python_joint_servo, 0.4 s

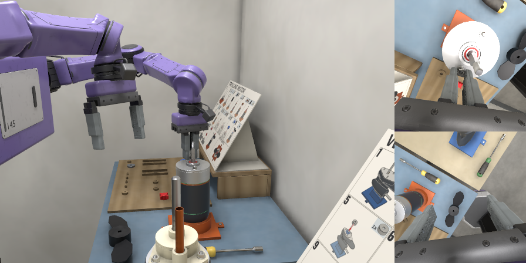R joints 123 46 77 121 -37 -113 -31, 413 -146 335, 13 -11 -98, -63 -77 0, 94. L joints 102 28 74 85 72 97 -37, 548 103 216, 0 0 -100, -89 -47 0, 14. Torso joints 746. Base. Camera 598 -827 535, -3 97 -26, 100 3 0
right.servo_j([2.149, 0.801, 1.349, 2.120, -0.646, -1.968, -0.543])
right.gripper.move(0.094)
left.servo_j([1.788, 0.489, 1.289, 1.492, 1.263, 1.695, -0.643])
left.gripper.move(0.014)
torso.move(0.746)
base.move(0.000, 0.000, 0.000)

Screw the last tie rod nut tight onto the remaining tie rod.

left.servo_j([1.753, 0.497, 1.335, 1.511, 1.214, 1.725, 0.023])
left.gripper.move(0.008)
